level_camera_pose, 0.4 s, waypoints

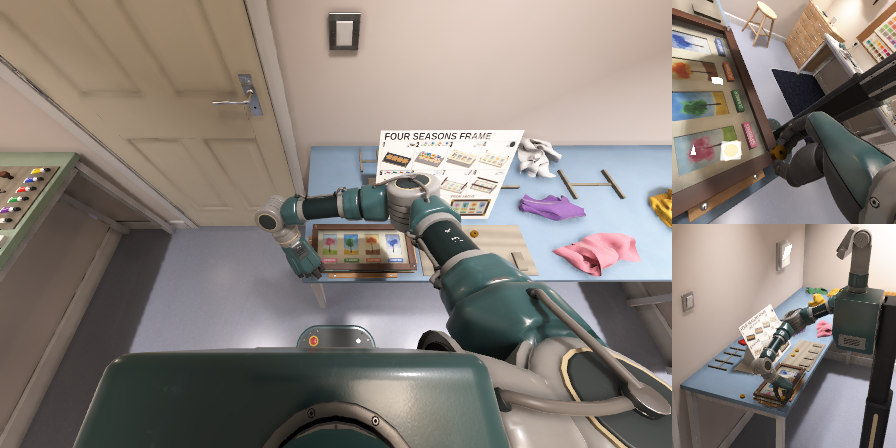R -73 664 208, 0 100 1, 65 1 -76, 15, tips 14 33 123, 24 65 125, 6 61 123, -10 40 63, -21 39 57. Base. Head 0 62. Camera 1495, 0 88 47, 100 0 0
R482666302500600501565501424015t500500500i500500500m500500500r500500500l500500500 B500500500 E500500

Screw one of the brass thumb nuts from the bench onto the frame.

R482666301500600501494501400000t504521493i498488497m499492498r500500496l501501497
